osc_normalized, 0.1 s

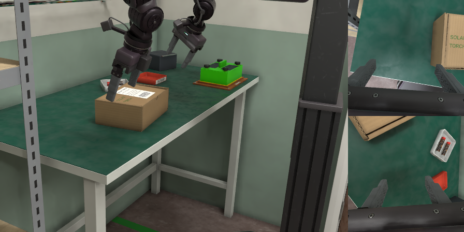R 384 -150 170, 47 -16 -87, 82 -27 50, 69. L 380 273 162, 34 -8 -94, -1 -100 8, 110. Base. Camera -103 1196 458, 32 -89 -33, -93 -36 4

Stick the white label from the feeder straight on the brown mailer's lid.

done
